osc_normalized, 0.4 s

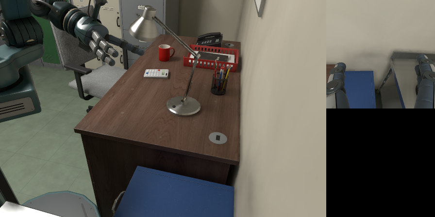R 353 -309 576, 51 -79 -34, -76 -60 25, 106, tips 0 -63 122, 10 62 123, -10 62 123. Camera 168 -785 777, 42 71 -56, 87 -50 2

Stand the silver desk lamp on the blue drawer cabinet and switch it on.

[0.059, 0.056, -0.001, 0.071, -0.009, -0.015, -0.92, 0.000, 0.045, 0.019, 0.000, -0.032, 0.013, 0.000, -0.032, 0.013]
